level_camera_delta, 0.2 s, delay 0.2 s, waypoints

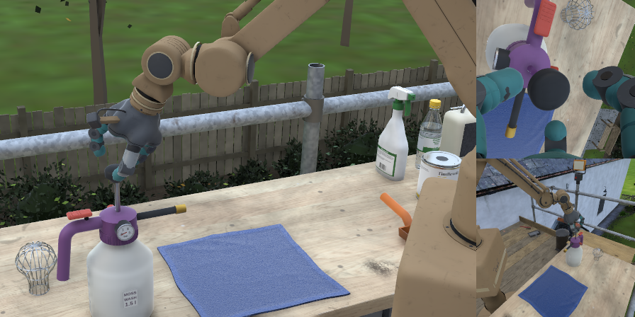R -202 524 1159, -43 89 11, -22 -23 95, 58, tips 0 -41 119, 31 18 119, -36 21 119. Camera 868, 1 41 91, 100 -3 0

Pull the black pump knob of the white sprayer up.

R516428496500501500537t500482500i519511500m484509500
